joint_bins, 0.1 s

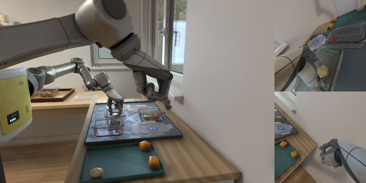R joints 78 84 -50 109 90 -74 30, 644 -356 268, 0 0 -100, 95 30 0, 0, tips 27 85 103, 31 114 134, 5 43 70, -11 40 63. L joints 68 87 -79 138 57 -45 48, 536 248 41, 0 0 -100, -83 55 0, 27, tips 14 -20 134, 17 -78 136, 7 -48 73, -11 -45 64. Torso joints 563. Base. Camera 578 -747 402, 9 97 -22, 100 -9 0

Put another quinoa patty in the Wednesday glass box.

128 128 128 128 128 128 128 0 128 128 128 128 128 128 128 128 128 128 128 128 127 128 128 127 127 129 128 29 127 129 128 128 127 128 128 128 128 128 128 128 128 128 128 128
